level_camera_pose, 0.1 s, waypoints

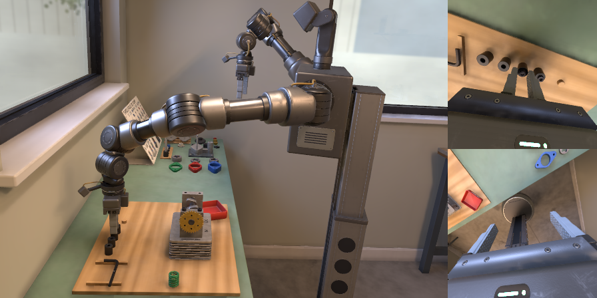R 91 260 1609, 0 100 0, 22 0 98, 110. L -306 618 1082, 0 100 0, -15 0 99, 21. Base. Camera 1533, 2 30 95, 100 -6 0
R523565652500600500522500598110 L424655520500600500485500599021 B500500500

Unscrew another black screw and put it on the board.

L424651520
